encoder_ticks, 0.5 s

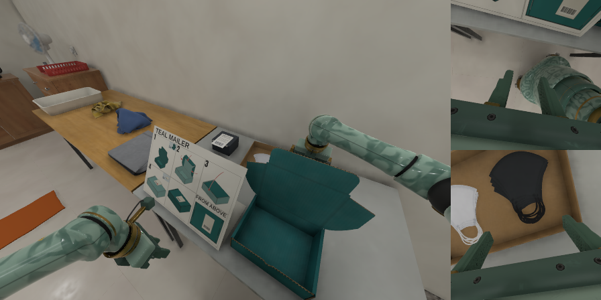R joints 62 61 -54 93 97 -109 107, 528 -430 886, 15 -15 -98, -72 -70 -1, 110. L joints 49 50 -64 135 86 -98 57, 353 135 848, 11 -29 -95, -75 -66 11, 40. Torso joints 292. Base. Head -12 40. Camera 168 -18 1337, 75 -16 -64, -21 -98 0
2758,2739,1430,3107,3148,813,3264,110,2606,2620,1324,3583,3031,930,2693,40,292,0,0,2048,1912,2503

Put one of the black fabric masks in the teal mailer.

2719,2686,1452,2941,3049,944,3017,110,2605,2620,1325,3583,3031,931,2691,40,292,0,0,2048,1912,2503
